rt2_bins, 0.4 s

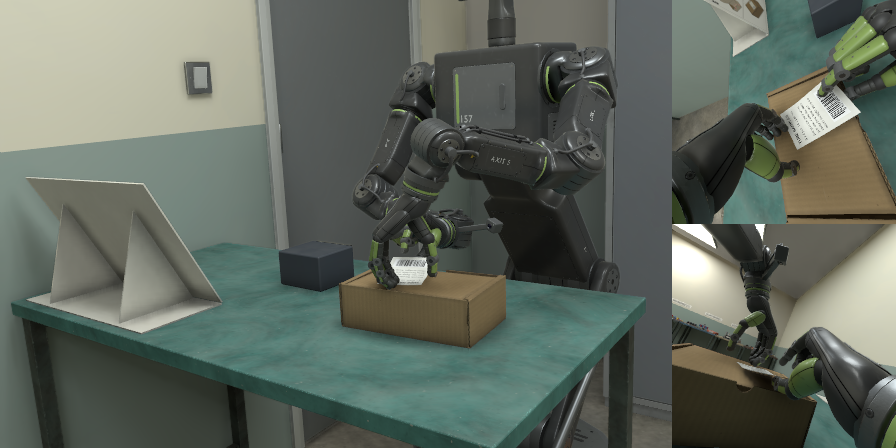R 506 112 105, 85 25 -46, 50 -8 86, 10, tips 15 27 125, 16 62 125, 6 43 74, -10 40 66, -21 39 60. L 588 186 100, -15 20 -97, -44 86 24, 51, tips 15 -14 124, 21 -80 125, 4 -80 125, -12 -80 122, -28 -82 109. Base. Camera 1404 885 399, -67 -72 -19, -72 69 -6

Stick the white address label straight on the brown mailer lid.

0 144 106 130 128 128 128 231 128 128 128 128 128 128 128 128 128 128 128 128 128 128 128 128 128 128 128 128 128 113 128 128 128 128 129 128 127 128 128 128 128 128 128 128 128 128 128 128
